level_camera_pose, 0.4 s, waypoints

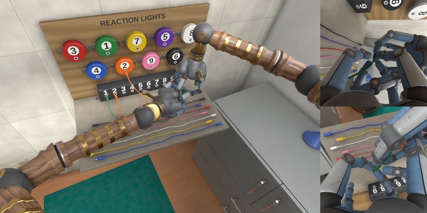R 146 660 647, -12 98 -15, -79 0 61, 7, tips 0 -13 161, 124 0 174, -1 14 161, -116 0 177. L 125 647 619, 58 34 74, -41 -67 62, 24, tips 0 24 177, 21 0 176, 0 -20 176, -22 0 176. Base. Camera 821, 3 77 64, 100 -4 0
R537665412488598485421500561007t500500500i500500500m500500500r500500500 L531662405558534574459433562024t500500500i500500500m500500500r500500500 B500500500

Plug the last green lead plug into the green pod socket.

R537665412488598485421500562000t500505495i505500496m500491494 L531662405558534574459433562023t500499502i501500503m500499503r499500503
